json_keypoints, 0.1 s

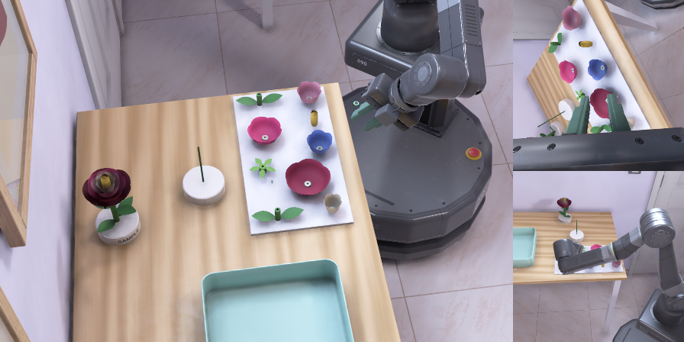R 539 116 169, 7 -58 -81, -14 80 -59, 24. Camera 1585 596 1477, -50 -36 -79, -54 84 -4
{"arm": {"points": [530.7, 186.0, 265.6, 541.8, 98.2, 181.5, 535.4, 133.3, 155.6]}}

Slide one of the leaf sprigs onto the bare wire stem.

{"arm": {"points": [560.1, 159.7, 266.3, 553.8, 82.2, 172.3, 556.2, 120.6, 150.8]}}
